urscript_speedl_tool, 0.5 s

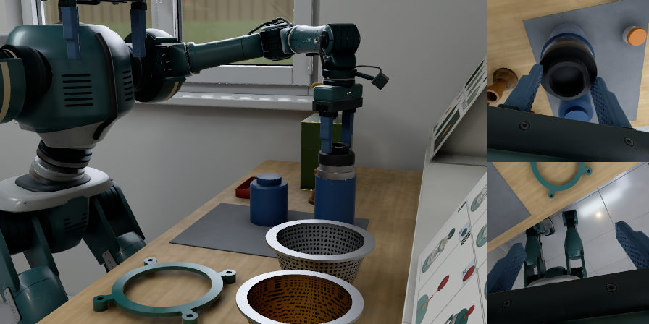R -206 21 822, 0 100 0, -61 0 -79, 110. L 189 216 1054, 0 100 0, -69 0 -73, 60. Base. Camera 399, 0 23 97, 100 1 0

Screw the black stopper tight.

speedl(in_tool([0.000, 0.000, 0.000, 0.00, 0.00, 0.00]), a=5) # right
rq_move(0) # right
speedl(in_tool([0.001, 0.001, 0.000, 0.00, 0.00, -2.02]), a=5) # left
rq_move(116) # left
set_base([0.000, 0.000, 0.000])
